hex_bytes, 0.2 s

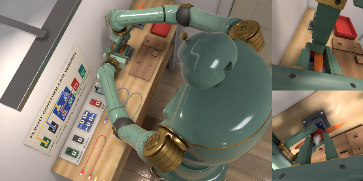R -159 1328 734, 1 100 -1, 60 0 80, 25. L -161 1356 729, 36 35 87, 92 0 -38, 27. Base. Camera 1427, -7 94 34, 100 7 0

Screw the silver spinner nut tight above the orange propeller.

8048018007F08022E1C62800800800800800800D79800800800
